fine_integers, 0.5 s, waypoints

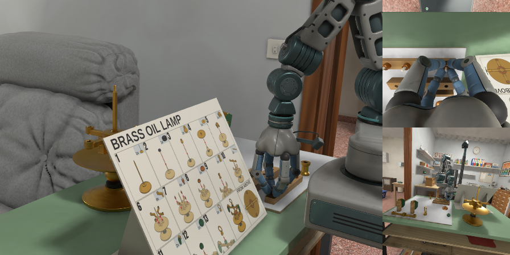R 295 1 43, 0 0 -100, 70 71 0, 13, tips 0 -16 158, 16 0 158, 0 16 158, -16 0 158. Base. Camera -136 1074 498, 52 -81 -26, -84 -55 4
29532,138,4299,11853,29059,39,1295,0,-1578,15780,1598,0,15794,0,1617,15780,-1611,0,15819,0,0,0

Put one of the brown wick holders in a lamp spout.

29547,136,4643,11989,29065,22,0,0,-978,15480,519,0,15254,0,791,15281,-601,0,15291,1,1,1
